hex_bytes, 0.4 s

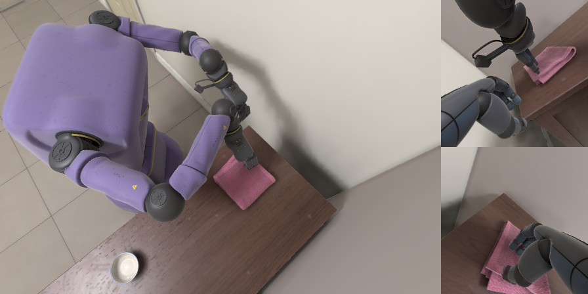R 53 726 273, -1 100 0, 53 0 -85, 31, tips 17 19 105, 26 65 106, 7 65 106. L 31 699 427, 12 99 -12, -73 17 66, 26, tips 17 -20 106, 26 -61 107, 7 -61 107. Camera 776, -3 92 40, 100 4 0

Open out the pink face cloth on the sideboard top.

8147B97F57FA7F98549E38047A480D80082A81380080380681B7D281E80380A823AD8800800800800800800800800800
